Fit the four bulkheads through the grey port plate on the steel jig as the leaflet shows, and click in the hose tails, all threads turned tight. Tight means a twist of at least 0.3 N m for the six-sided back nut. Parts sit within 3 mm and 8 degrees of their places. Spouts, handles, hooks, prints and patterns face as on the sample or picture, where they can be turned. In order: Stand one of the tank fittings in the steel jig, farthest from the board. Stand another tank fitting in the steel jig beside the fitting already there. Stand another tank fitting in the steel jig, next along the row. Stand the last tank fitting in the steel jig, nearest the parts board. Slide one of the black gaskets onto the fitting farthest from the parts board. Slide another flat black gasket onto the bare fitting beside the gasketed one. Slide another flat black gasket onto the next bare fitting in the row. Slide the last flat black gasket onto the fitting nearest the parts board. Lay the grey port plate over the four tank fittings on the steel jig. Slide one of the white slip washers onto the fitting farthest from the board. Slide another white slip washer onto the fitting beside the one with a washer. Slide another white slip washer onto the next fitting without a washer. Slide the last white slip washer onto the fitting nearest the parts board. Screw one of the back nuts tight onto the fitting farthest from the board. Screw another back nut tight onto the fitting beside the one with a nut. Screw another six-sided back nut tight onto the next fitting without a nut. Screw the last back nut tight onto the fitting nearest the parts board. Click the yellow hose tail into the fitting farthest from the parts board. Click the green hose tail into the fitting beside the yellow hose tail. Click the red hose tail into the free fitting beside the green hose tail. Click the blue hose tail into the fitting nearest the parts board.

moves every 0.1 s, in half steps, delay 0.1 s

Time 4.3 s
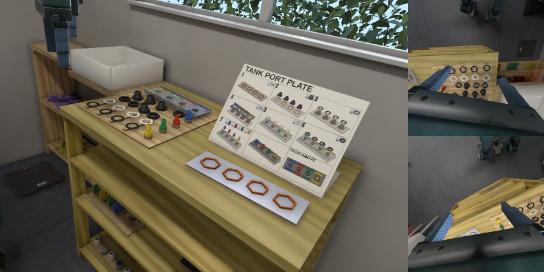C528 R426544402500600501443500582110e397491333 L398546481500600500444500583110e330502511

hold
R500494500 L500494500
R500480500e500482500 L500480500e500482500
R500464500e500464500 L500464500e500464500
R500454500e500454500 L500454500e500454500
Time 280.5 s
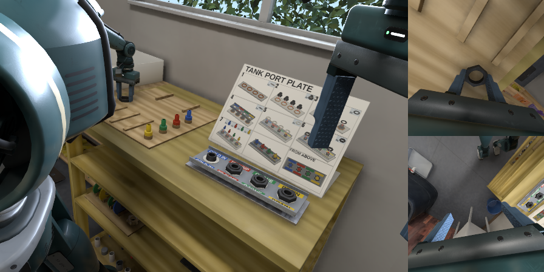C528 R535533300500600501479499598110e482480247 L430619538500600500404500529043e395529480

hold
L500500500500500500492
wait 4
L500480500
L501458497
L505430491
L516416480
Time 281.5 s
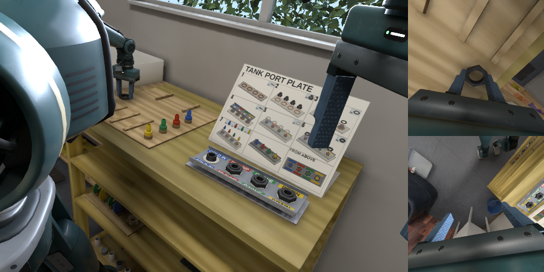C528 R535533300500600501479500598110e482480247 L430615538500600500404500529043e393528480

L539436455e471490484
L563472429e483496490
L575494416e491500495
L575500411497500499500e500498500
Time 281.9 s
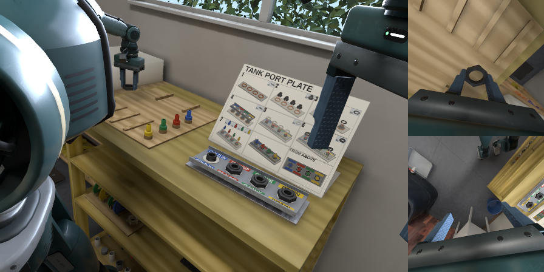C528 R535533300500600501479500598110e482480247 L438603529500600501404500529043e388526476

L577502411
L577502411
L577502411
L576500413
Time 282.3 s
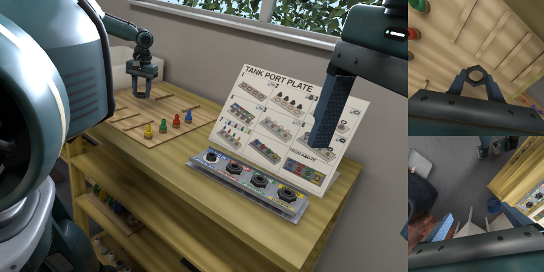C528 R535533300500600500479500598110e482480247 L453603510500600500404500529043e389525477

L576502413
L575502411
L575500411
L576500413
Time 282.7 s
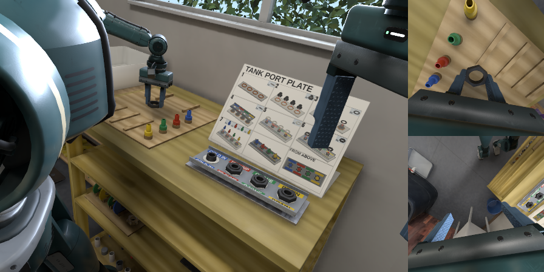C528 R535533300500600500479500598110e482480247 L469603492500600500404499529043e397526481

L576500413
L575502411
L577500411499500498500
L575500411
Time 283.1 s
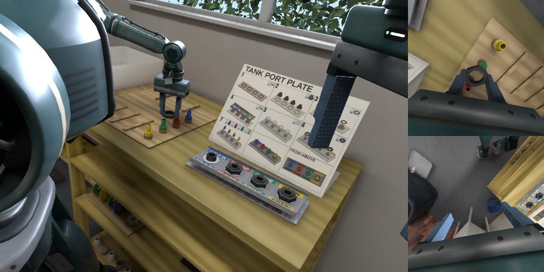C528 R535533300500600500479500598110e482480247 L484603473499600500404499529043e412530486

L575500411e603516506
L575500411
L576500413
L573502412497500499500
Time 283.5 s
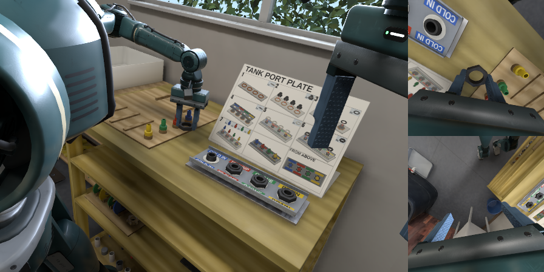C528 R535533300500600500479500598110e482480247 L500603455500600501404500529043e433534487

L575502411
L572506415
L553520436
L531534461
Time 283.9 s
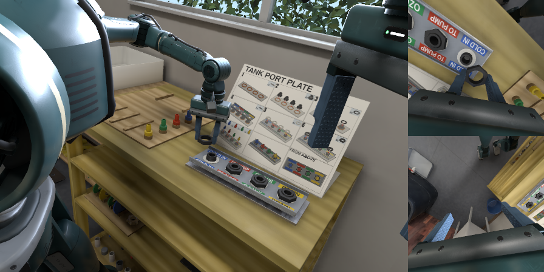C528 R535533300500600500479500598110e482480247 L515603436500600500404500529043e456537482

L513526484
L503510497
hold
hold
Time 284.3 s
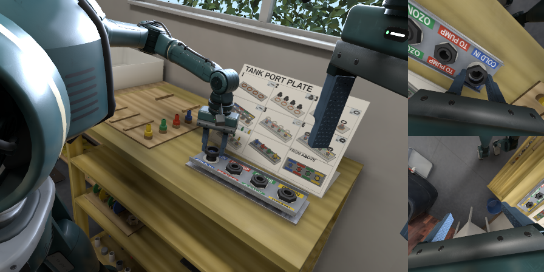C528 R535533300500600500479500598110e482480247 L519608431500600500404500529043e462540479

L501504502
L501508502
L501512502
L500510500500506500500
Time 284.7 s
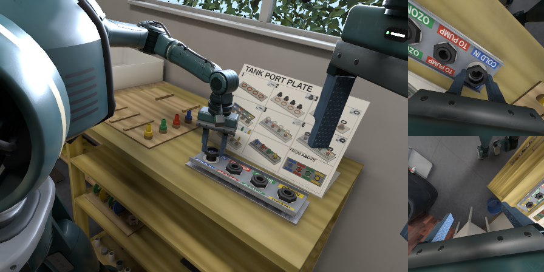C528 R535533300500600501479500598110e482480247 L519609431500600500404500529043e462541479

L500506500500544500500e504496498
L500502500500584500500
L502500499500606500500
L501500497500608500500e501492502
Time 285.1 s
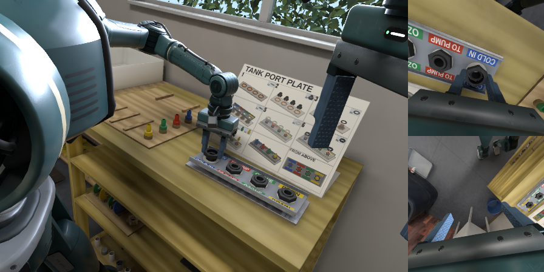C528 R535533300500600501479500598110e482480247 L519610432500600500418500557043e462540479

L501500497499610498500
L501500497500610500500
L501500497500610500500
L499500498500610500500e504492498
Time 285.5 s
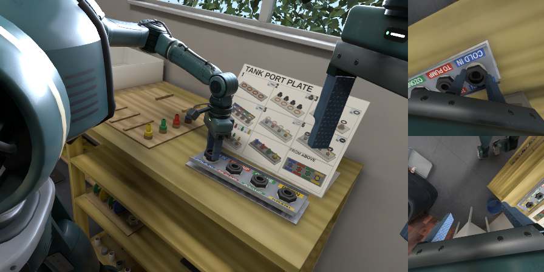C528 R535533300500600501479499598110e482480247 L519610431500600500482500598043e462539479

L498500496500610500500
L498500496500610500500
L498500496500610500500
L499500498500610500500e504492498
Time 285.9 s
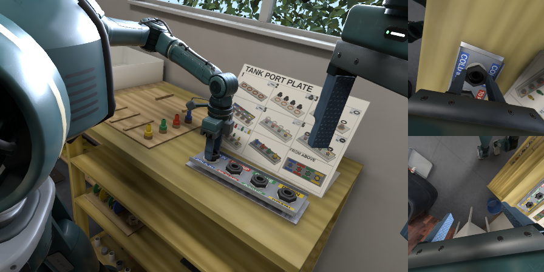C528 R535533300500600500479500598110e482480247 L519610431501600500557499582043e463538478

L499500498500610500500
L497500499500610500500
L497500499500610500500
L497500499500610500500e504492498
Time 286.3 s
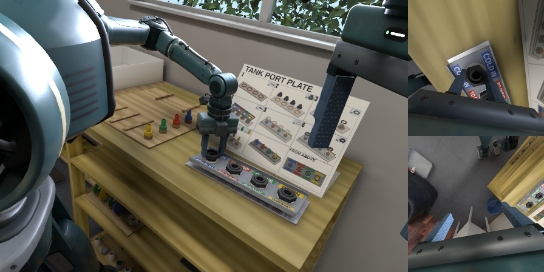C528 R535533300500600501479500598110e482480247 L519611431501600500599499517043e463537479

L497500499502610499500
L497500499502610499500
L498500501502610499500
L498500501500610500500
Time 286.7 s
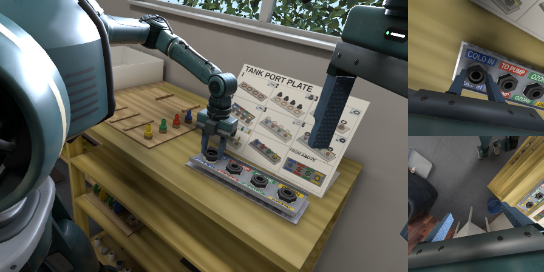C528 R535533300500600501479499598110e482480247 L519611431501600500581499442043e463536479

L500500500500610500500e504492498
L500500500502610499500
L500500500502610499500
L500500500500602500500
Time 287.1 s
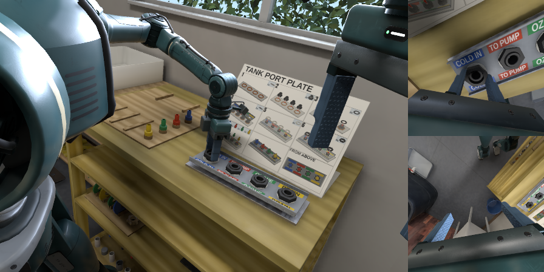C528 R535533300500600501479500598110e482480247 L519611431500600500515500401043e463535478

L500500500500566500500
L500500500499526498500
hold
hold
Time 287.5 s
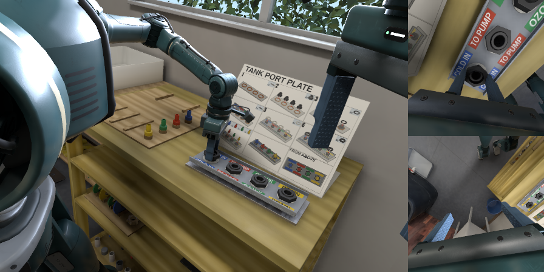C528 R535533300500600501479500598110e482480247 L519611431500600500467500406043e463535478

L500500500500500500512
hold
hold
hold
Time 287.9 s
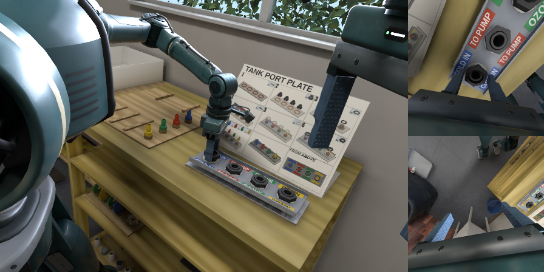C528 R535533300500600501479499598110e482480247 L519611431500600500467500406055e463535478

L500500500500492500500
L500500500500456500500e502498499
L500500500500414500500
L500498500500394500500
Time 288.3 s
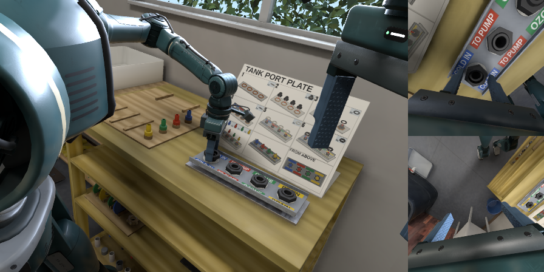C528 R535533300500600501479499598110e482480247 L519611431500600500479500402055e463535478

L500500500500390500500e500500500
L500500500500388500500
L500500500498388501500
L500500500498388501500
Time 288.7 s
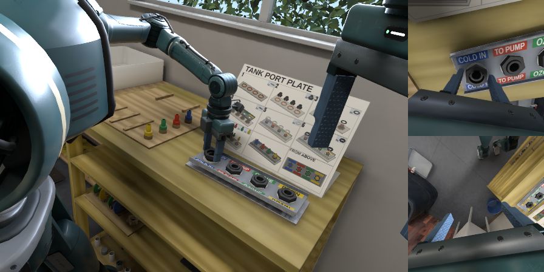C528 R535533300500600501479500598110e482480247 L519611431500600500554500416055e463535478

L500500500500388500500e500502500
L500500500500388500500
L500500500500388500500
L500500500500388500500
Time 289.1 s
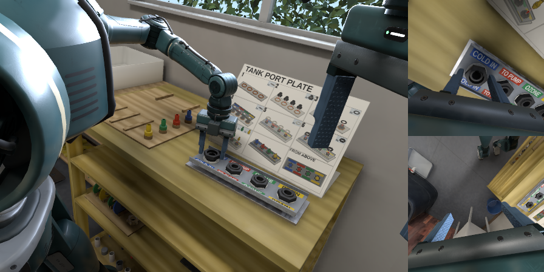C528 R535533300500600501479500598110e482480247 L519611431500600500598500481055e463536479

L502500499500388500500e500504500
L500500500498388501500
L500500500498390501500
L500500500500390500500e500500500
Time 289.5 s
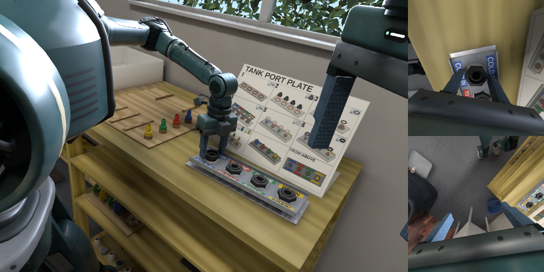C528 R535533300500600501479499598110e482480247 L519611431500600500582500558055e463538479

L500500500500388500500
L502500499500388500500
L500502500498388501500
L500500500498390501500e498502501
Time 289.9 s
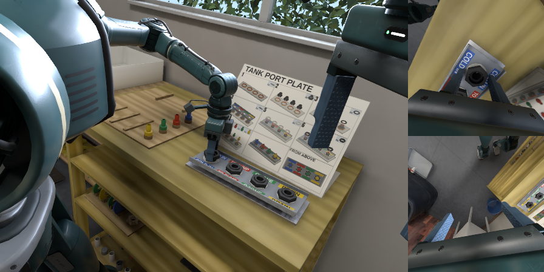C528 R535533300500600501479500598110e482480247 L519611431500600500515500599055e462539479

L500500500500390500500
L500500500500388500500
L500500500500388500500
L501500502500388500500e498504501
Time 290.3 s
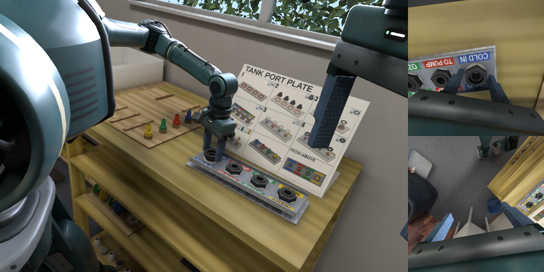C528 R535533300500600501479499598110e482480247 L519611431500600500439500580055e462540478

L500500500500388500500
L500500500499388498500
L500500500499396498500
L500500500498434501500e500500500
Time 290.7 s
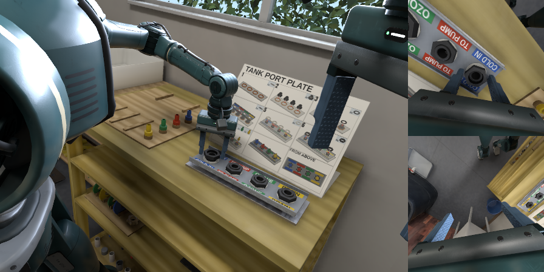C528 R535533300500600501479499598110e482480247 L519611431500600500401500511055e462542479

L500500500498474501500
L500500500
L500500500500500500481
hold
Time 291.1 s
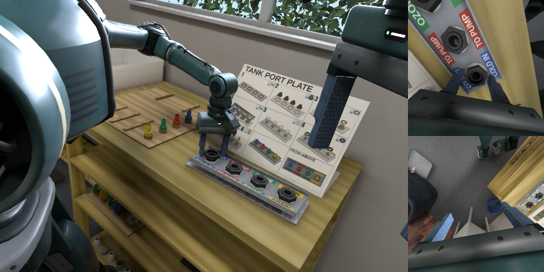C528 R535533300500600501479499598110e482480247 L519611431500600499402500481055e461542479

hold
hold
L500500500500508500500
L500500500502546499492
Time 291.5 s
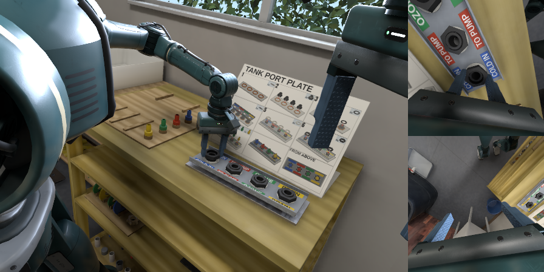C528 R535533300500600501479500598110e482480247 L519611431500600499402500481043e462542479

L500500500502586499500
L500500500500606500500
L500500500500610500500e501488502
L500500500500612500500
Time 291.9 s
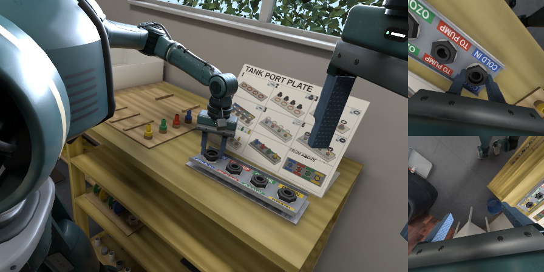C528 R535533300500600501479500598110e482480247 L519611431500600500405500531043e462541479

L500500500502612499500
L500500500502612499500
L500500500500612500500
L500500500500612500500e504492498
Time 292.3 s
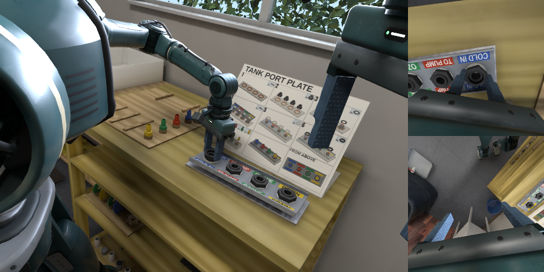C528 R535533300500600501479500598110e482480247 L519611431500600500457500590043e462540479

L500500500499612498500
L500500500501612497500
L499500498502612499500e501490502
L499500498500612500500
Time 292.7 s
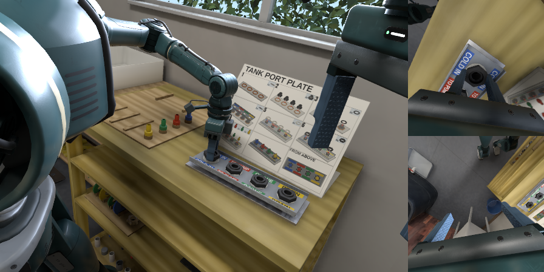C528 R535533300500600501479500598110e482480247 L519611431500600500535500594043e462539479

L500500500500612500500
L500500500500612500500
L499500498500612500500
L499500498500612500500e504492498
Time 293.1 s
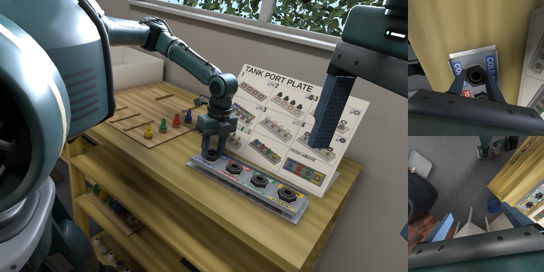C528 R535533300500600501479499598110e482480247 L519611431500600500592500539043e463538478

L499500498500612500500
L499500498500612500500
L499500498500612500500
L499500498500612500500e504494498
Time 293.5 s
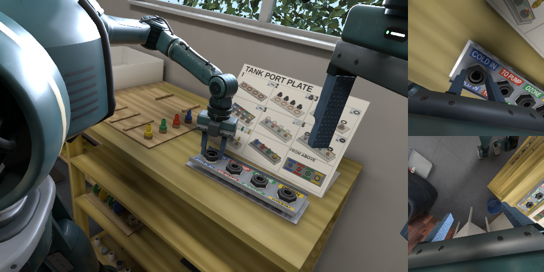C528 R535533300500600501479500598110e482479247 L519611431500600500592500461043e463537478

L499500498500612500500
L499500498500612500500
L499500498500612500500e502494499
L499500498500612500500
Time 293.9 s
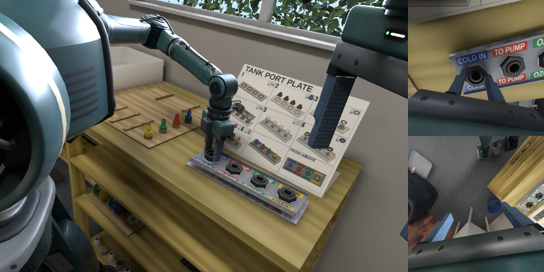C528 R535533300500600501479499598110e482480247 L519611431500600500535500406043e464536478

L499500498500604500500
L499500498498566501500
L499500498498526501500
hold
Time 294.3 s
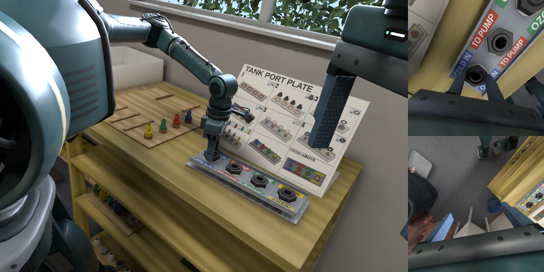C528 R535533300500600501479500598110e482479247 L519611431500600500469500405043e464535478

hold
L499500498500500500512
hold
hold
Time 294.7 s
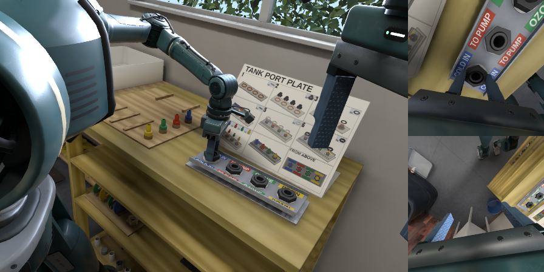C528 R535533300500600501479500598110e482479247 L519611431500600500466500406043e464535478

hold
L501500502500490500500
L501500502500454500500e502498499
L501500502498414501500
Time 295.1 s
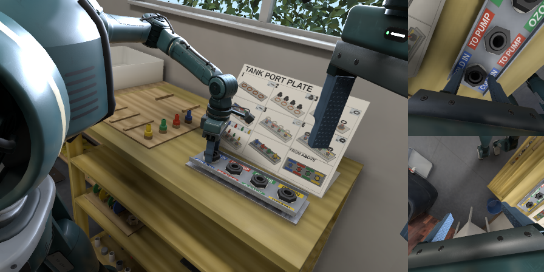C528 R535533300500600501479499598110e482479247 L519611431500600500468500405055e464535478

L500500500497394499500
L498500501500388500500e498504501
L500500500500388500500
L502498499500388500500
